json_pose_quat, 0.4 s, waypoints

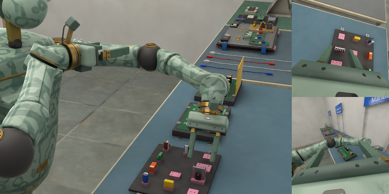R 373 60 1218, 41 91 -6, 91 -40 10, 110. L 645 66 931, 0 -64 -76, -100 0 0, 52. Base. Camera 827 -923 1541, -31 87 -40, 94 34 1
{"right": {"position": [0.373, 0.060, 1.218], "rotation": [0.342, -0.591, -0.427, -0.593], "gripper": 0.110}, "left": {"position": [0.645, 0.066, 0.931], "rotation": [0.242, 0.665, -0.664, 0.244], "gripper": 0.052}, "base": [0.000, 0.000, 0.000]}

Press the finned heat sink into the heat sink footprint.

{"left": {"position": [0.645, 0.065, 0.927], "rotation": [0.241, 0.664, -0.665, 0.243]}}
